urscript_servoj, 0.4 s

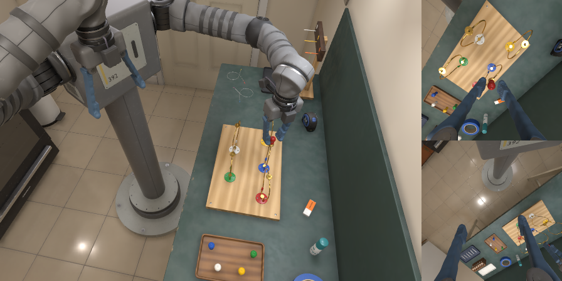R joints 117 41 -69 124 -102 137 -139, 306 -149 411, 0 0 -100, 0 100 0, 124. L joints 85 27 -72 79 -146 131 152, 612 157 203, 0 0 -100, 50 87 0, 29. Camera 795 -373 863, -39 47 -79, 76 64 0
servoj([2.0433, 0.7210, -1.2123, 2.1593, -1.7792, 2.3992, -2.4300]) # right
rq_move(0) # right
servoj([1.4771, 0.4791, -1.2527, 1.3742, -2.5453, 2.2949, 2.6446]) # left
rq_move(195) # left

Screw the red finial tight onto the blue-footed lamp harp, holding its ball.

servoj([1.4693, 0.4772, -1.2404, 1.3743, -2.5620, 2.3078, 2.7227]) # left
rq_move(222) # left
